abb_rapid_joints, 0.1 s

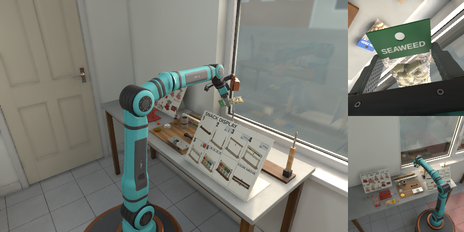R joints -26 1 91 -11 63 46, 707 278 251, 44 3 -90, 25 96 16, 73. Base. Camera -15 -894 779, 28 86 -42, 95 -31 -2
MoveAbsJ [-26.3,1.2,91.3,-10.8,63.1,45.8], vmax, fine, tool0;
g_MoveTo 72.9;
Set_base [0.0,0.0,0.0];

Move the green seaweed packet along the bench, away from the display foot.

MoveAbsJ [-33.3,-0.3,91.3,-9.3,62.7,42.2], vmax, fine, tool0;
g_MoveTo 66.0;
Set_base [0.1,-0.2,0.0];
